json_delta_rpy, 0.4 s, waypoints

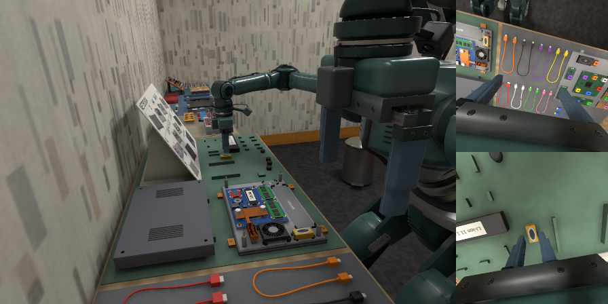R 451 -373 43, 0 0 -100, 3 100 0, 26. L 398 325 266, 0 0 -100, 0 100 0, 110. Base. Camera 570 576 407, -12 -92 -37, -99 15 -5

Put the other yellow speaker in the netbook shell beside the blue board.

{"right": {"position": {"x": 0.6, "y": 0.2, "z": -24.3}, "grip": 0.29}, "base": {"forward": 0.1, "left": 0.1, "turn_left": 0.0}}
